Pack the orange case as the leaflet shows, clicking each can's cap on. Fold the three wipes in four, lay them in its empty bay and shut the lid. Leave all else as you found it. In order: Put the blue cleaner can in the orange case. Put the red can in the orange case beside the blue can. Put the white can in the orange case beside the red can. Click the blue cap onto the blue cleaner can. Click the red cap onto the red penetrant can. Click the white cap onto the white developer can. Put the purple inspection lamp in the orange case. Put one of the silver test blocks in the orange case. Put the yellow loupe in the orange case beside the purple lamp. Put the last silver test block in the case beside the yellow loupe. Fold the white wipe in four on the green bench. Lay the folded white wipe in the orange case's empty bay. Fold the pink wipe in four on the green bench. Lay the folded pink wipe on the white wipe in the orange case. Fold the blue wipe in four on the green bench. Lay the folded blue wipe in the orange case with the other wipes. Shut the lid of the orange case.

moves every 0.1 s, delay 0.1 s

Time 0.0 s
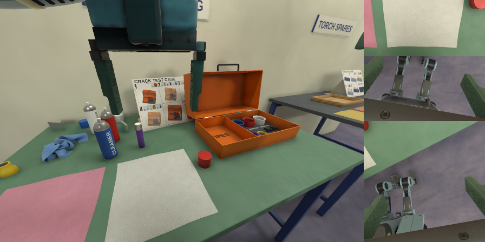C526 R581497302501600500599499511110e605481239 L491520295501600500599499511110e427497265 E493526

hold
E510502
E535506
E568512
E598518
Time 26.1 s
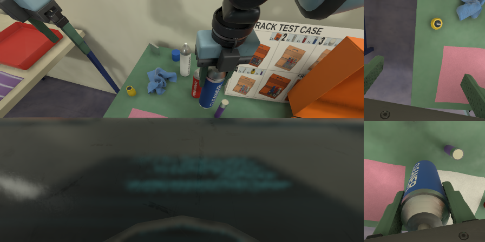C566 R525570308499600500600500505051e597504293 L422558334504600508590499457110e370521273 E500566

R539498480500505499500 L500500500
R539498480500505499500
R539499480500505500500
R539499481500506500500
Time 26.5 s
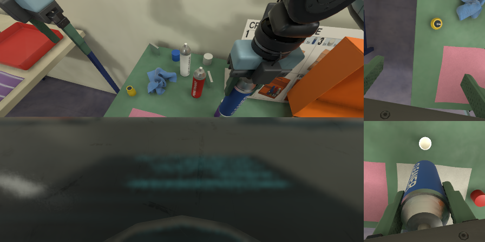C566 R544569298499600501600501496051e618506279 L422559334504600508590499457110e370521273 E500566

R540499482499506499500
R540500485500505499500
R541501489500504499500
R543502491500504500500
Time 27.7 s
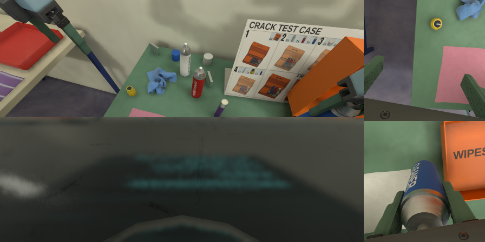C566 R598572282499600501597501477051e646540228 L422559334504600508590499457110e370521273 E500566

R543502492500504499500
R543502492500504499500
R543503492499504500500e497509470
R542505493e496499470 Le500498500
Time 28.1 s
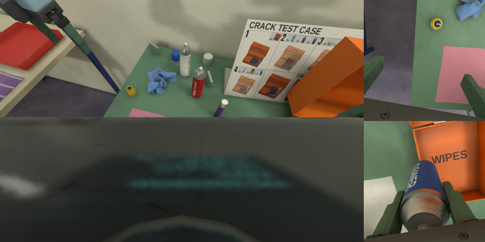C566 R614574278499600501596501472051e646548217 L422559334504600508590499457110e370521273 E500566

R542507495e495492472
R542510496e495489475
R542511497e495485478
R542511497e496486483
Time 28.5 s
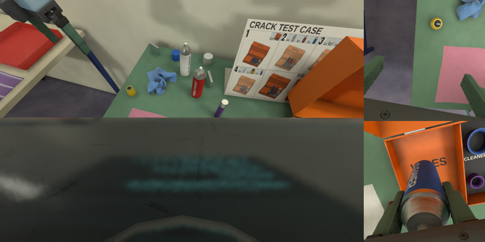C566 R635578275499600500595501470051e643543202 L422558334504600508590500457110e370520273 E500566

R540511497
R533508498
R524508498
R513503499
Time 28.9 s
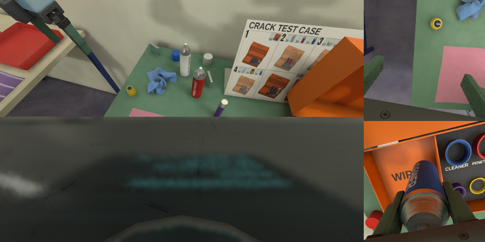C566 R649583273500600500595500470051e642542199 L422559334504600507590499457110e370521273 E500566

R504500500
hold
hold
hold
R506500499
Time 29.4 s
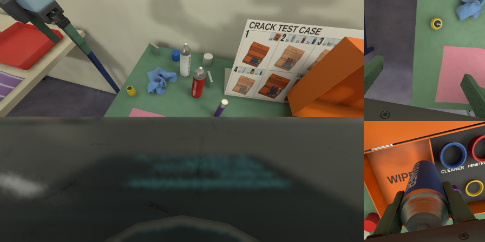C566 R650583273500600501595500470051e642542199 L422559334504600508590500457110e370521273 E500566

R513501497
R521502495500501500500
R527502494
R528504494e500502501
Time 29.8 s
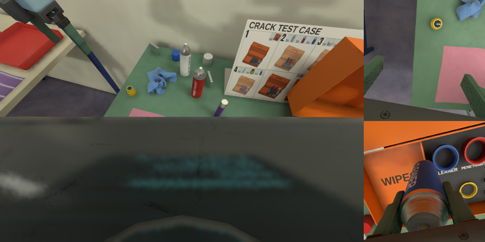C566 R658584271500600501595500469051e642541198 L422559334504600508590500457110e370521273 E500566

R526507495499500500500e500503501
R521513496e500502501
R516517497
R510517498
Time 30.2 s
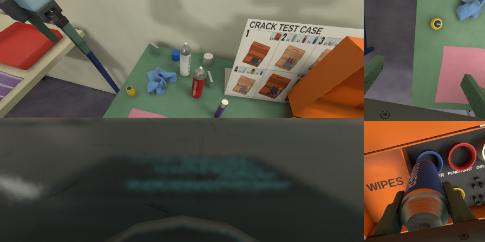C566 R668589268500600500595500469051e642542198 L422558334504600508590500457110e370520272 E500566

R505514499
R502508500
hold
hold
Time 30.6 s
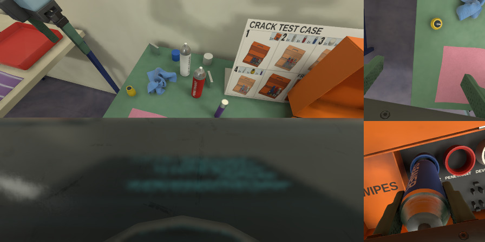C566 R669593268500600500595500469051e642542198 L422558334504600508590500457110e370520272 E500566

hold
R500502500
R500506500
R500511499501500500500
R500514499
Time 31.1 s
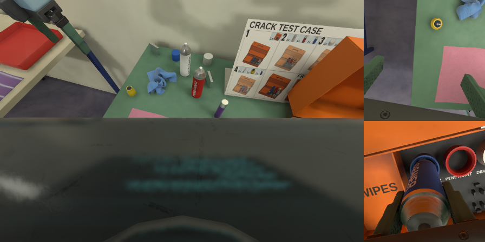C566 R669596268500600500595500469051e641542197 L422558334504600508590500457110e370520272 E500566

R500515500
R500515501
R500515501e501504503
R499514500
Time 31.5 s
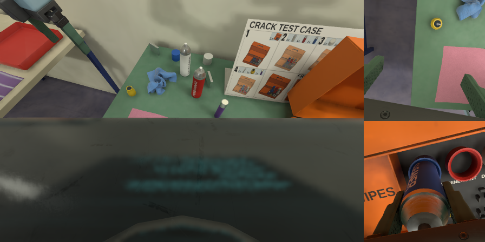C566 R669603268500600500595500469051e642542198 L422558334504600508590500457110e370520272 E500566

R499511500
R500508500
R500507500500500501500
hold
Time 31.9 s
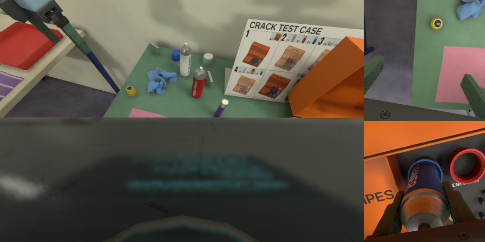C566 R670605268500600500595500469051e642543199 L422559334504600508590499457110e370521273 E500566

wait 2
R500508499
R500509499
R499511499
hold
